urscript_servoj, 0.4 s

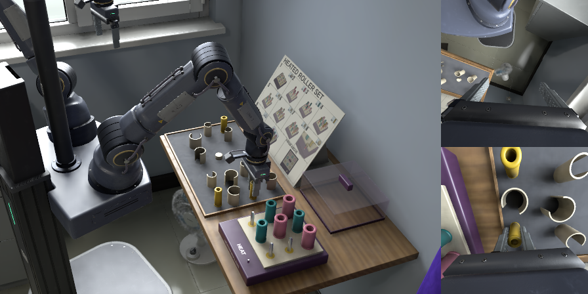R joints 16 38 -11 104 -23 32 13, 425 -361 43, 0 0 -100, 31 95 0, 24. L joints -32 -15 -15 111 -23 90 19, 282 257 370, 0 0 -100, 0 100 0, 110. Torso joints 531. Base. Camera -458 -1268 1161, 51 62 -60, 78 -62 2
servoj([0.2780, 0.6653, -0.1861, 1.8190, -0.3940, 0.5590, 0.2228]) # right
rq_move(200) # right
servoj([-0.5658, -0.2641, -0.2704, 1.9339, -0.4033, 1.5753, 0.3294]) # left
rq_move(0) # left
set_torso([0.531])
set_base([0.000, 0.000, 0.0000])

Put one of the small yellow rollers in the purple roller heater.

servoj([0.2555, 0.5926, -0.1827, 1.8295, -0.3880, 0.6185, 0.2193]) # right
rq_move(224) # right
servoj([-0.5659, -0.2649, -0.2699, 1.9342, -0.4034, 1.5758, 0.3298]) # left
set_base([0.000, 0.000, 0.0004])
